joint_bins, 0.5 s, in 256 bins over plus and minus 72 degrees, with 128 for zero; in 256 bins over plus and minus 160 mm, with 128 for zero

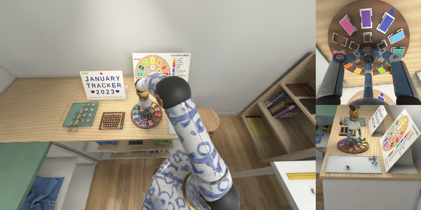R joints -56 46 -3 88 3 46 -20, 372 421 46, 0 -1 -100, 31 95 -1, 25, tips 0 -20 146, 19 10 146, -18 11 146. Torso joints 532. Base. Camera 6 179 745, 52 22 -82, 39 -92 0

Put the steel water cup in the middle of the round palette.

128 129 128 128 128 127 128 44 128 123 130 135 132 131 123 131 131 128 128 128 128
